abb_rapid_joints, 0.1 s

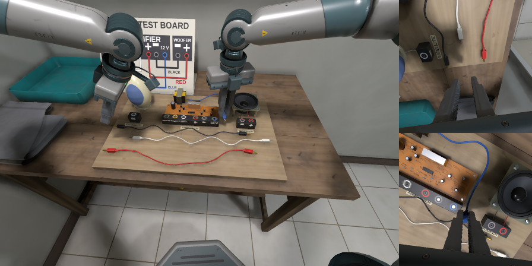R joints 110 29 -108 108 -76 77 63, 569 -110 884, 2 1 -100, 20 -98 -1, 11. L joints 119 32 -116 119 -81 100 -16, 522 260 926, 4 50 -87, -100 9 0, 24. Torso joints 568. Camera 133 -3 1289, 65 -3 -76, -5 -100 0
T_ROB_R: MoveAbsJ [110.4,29.4,-107.9,107.8,-76.2,76.8,62.7], vmax, fine, tool0;
T_ROB_R: g_MoveTo 10.8;
T_ROB_L: MoveAbsJ [118.9,31.6,-115.7,118.6,-80.8,99.7,-15.7], vmax, fine, tool0;
T_ROB_L: g_MoveTo 24.5;
Set_torso [567.5];

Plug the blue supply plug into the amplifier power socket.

T_ROB_R: MoveAbsJ [111.5,32.6,-107.5,116.1,-85.5,71.5,63.3], vmax, fine, tool0;
T_ROB_R: g_MoveTo 0.3;
T_ROB_L: MoveAbsJ [119.1,31.5,-116.0,118.5,-80.7,99.4,-15.8], vmax, fine, tool0;
